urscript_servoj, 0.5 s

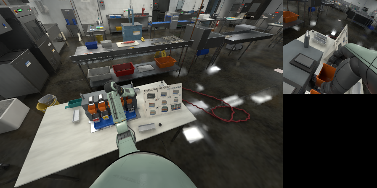R joints -25 33 93 -39 -107 79, 701 146 244, 24 10 -96, 39 -92 0, 50, tips 19 20 149, 31 89 150, 8 88 150, -13 51 67. Torso joints 659. Base. Head 3 45. Camera 111 4 881, 71 3 -71, 5 -100 0
servoj([-0.4281, 0.5691, 1.6289, -0.6879, -1.8715, 1.3721])
rq_move(145)
set_thumb([0.019, 0.020, 0.149])
set_index([0.031, 0.089, 0.150])
set_middle([0.008, 0.088, 0.150])
set_ring([-0.013, 0.051, 0.067])
set_torso([0.659])
set_base([0.000, 0.000, 0.0000])
set_head([0.0478, 0.7866])

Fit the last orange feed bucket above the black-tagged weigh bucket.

servoj([-0.4269, 0.5566, 1.6196, -0.6831, -1.8541, 1.3863])
rq_move(177)
set_thumb([0.020, 0.036, 0.147])
set_index([0.030, 0.080, 0.149])
set_middle([0.007, 0.080, 0.148])
set_base([0.000, 0.000, 0.0005])
set_head([0.0462, 0.7866])
